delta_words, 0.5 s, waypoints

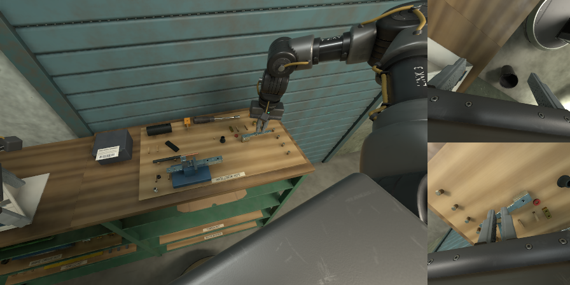R 188 499 491, 0 100 0, -99 0 11, 10. L -460 404 160, 0 100 0, 64 0 -77, 110. Base. Head -27 50. Camera 595, 0 76 64, 100 0 0

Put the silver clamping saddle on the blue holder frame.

R left 25 up 5 near 40 ccw 43 close 10 L right 0 B500500500
